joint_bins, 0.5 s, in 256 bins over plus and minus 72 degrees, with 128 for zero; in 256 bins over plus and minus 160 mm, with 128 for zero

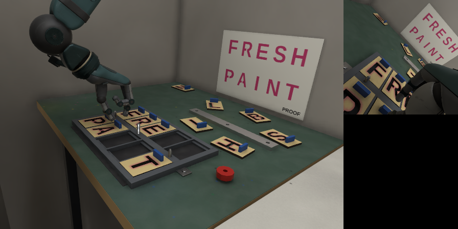R joints 50 89 129 -83 -4, 255 -211 51, 5 -12 -99, 68 -72 13, 11, tips 15 28 125, 15 65 126, 7 44 74. Torso joints 914. Base. Camera -320 -415 285, 93 11 -36, 14 -99 5

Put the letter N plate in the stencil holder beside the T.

121 116 117 145 113 43 128 128 128 128 128 128 128 128 128 128 128 128 128
